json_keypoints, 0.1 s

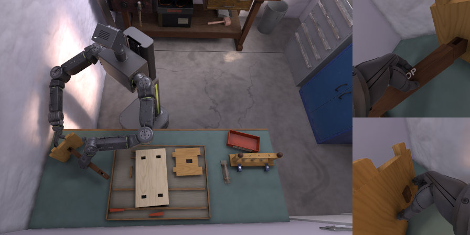R 643 17 82, -4 79 -61, 100 6 0, 81, tips 12 -9 103, 17 90 104, 3 89 105, -11 90 102, -24 88 86. L 629 190 94, 2 -15 -99, -100 -2 -1, 20, tips 12 -22 104, 17 -55 105, 3 -54 105, -10 -54 102, -24 -53 92. Base. Camera 509 748 1306, -36 -24 -90, -63 77 5
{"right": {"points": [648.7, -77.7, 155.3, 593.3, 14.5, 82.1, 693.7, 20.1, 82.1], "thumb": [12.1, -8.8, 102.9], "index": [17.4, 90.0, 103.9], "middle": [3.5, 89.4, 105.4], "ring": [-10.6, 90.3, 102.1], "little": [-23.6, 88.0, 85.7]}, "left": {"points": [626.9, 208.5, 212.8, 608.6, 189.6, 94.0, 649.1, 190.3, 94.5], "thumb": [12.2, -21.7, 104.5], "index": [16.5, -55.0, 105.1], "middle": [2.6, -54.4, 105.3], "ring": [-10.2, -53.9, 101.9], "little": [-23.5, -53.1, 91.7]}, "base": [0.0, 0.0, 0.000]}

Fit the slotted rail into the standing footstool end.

{"right": {"points": [648.5, -76.4, 155.2, 593.1, 15.8, 81.9, 693.5, 21.4, 82.1], "thumb": [15.2, -6.1, 103.8], "index": [18.1, 89.1, 104.5], "middle": [3.5, 89.6, 105.4], "ring": [-10.5, 89.6, 102.1], "little": [-23.7, 87.6, 85.7]}, "left": {"points": [628.4, 187.6, 213.8, 617.5, 168.6, 95.2, 643.3, 169.1, 95.5], "thumb": [14.3, -47.8, 95.0], "index": [16.9, -40.2, 99.9], "middle": [3.3, -47.4, 102.8], "ring": [-10.5, -51.4, 101.5], "little": [-23.3, -52.8, 91.6]}}
